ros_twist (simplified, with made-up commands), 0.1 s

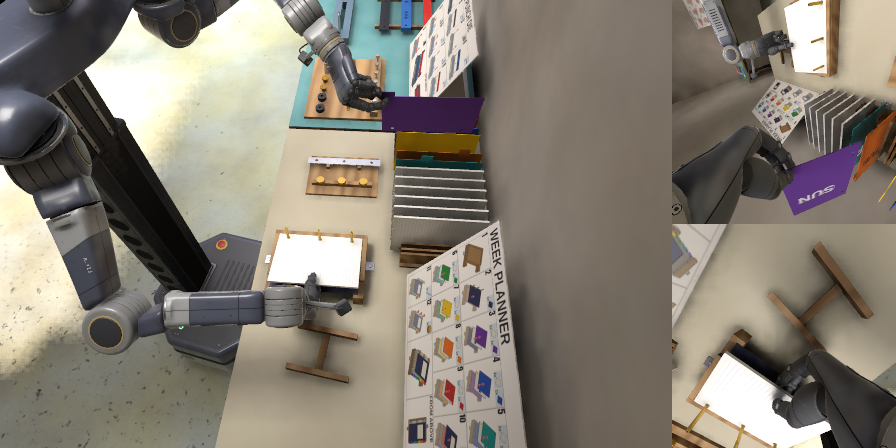R 487 -146 67, -16 89 -42, 7 -42 -91, 6, tips 15 35 124, 24 56 126, 6 56 125, -10 43 56, -22 42 51. L 563 181 337, 89 19 -42, -7 96 29, 0, tips 15 -42 123, 24 -52 125, 5 -52 125, -10 -42 56, -22 -42 51. Base. Camera 694 -528 956, -19 52 -84, 96 28 -5

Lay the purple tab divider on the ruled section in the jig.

right_twist: {linear: {x: 0.006, y: -0.050, z: -0.021}, angular: {x: -0.43, y: -0.09, z: 0.00}}
right_gripper: {position: 0.011}
right_thumb: {thumb_x: 0.000, thumb_y: 0.000, thumb_z: 0.000}
right_index: {index_x: 0.001, index_y: 0.017, index_z: 0.000}
right_middle: {middle_x: 0.000, middle_y: 0.000, middle_z: 0.000}
right_ring: {ring_x: 0.000, ring_y: 0.000, ring_z: 0.000}
right_little: {little_x: 0.000, little_y: 0.000, little_z: 0.000}
left_twist: {linear: {x: -0.055, y: -0.101, z: 0.012}, angular: {x: 0.49, y: -0.10, z: -0.19}}
left_gripper: {position: 0.000}
left_thumb: {thumb_x: 0.000, thumb_y: 0.000, thumb_z: 0.000}
left_index: {index_x: 0.000, index_y: 0.000, index_z: 0.000}
left_middle: {middle_x: 0.000, middle_y: 0.000, middle_z: 0.000}
left_ring: {ring_x: 0.000, ring_y: 0.000, ring_z: 0.000}
left_little: {little_x: 0.000, little_y: 0.000, little_z: 0.000}
cmd_vel: {linear: {x: 0.000, y: 0.000}, angular: {z: 0.00}}
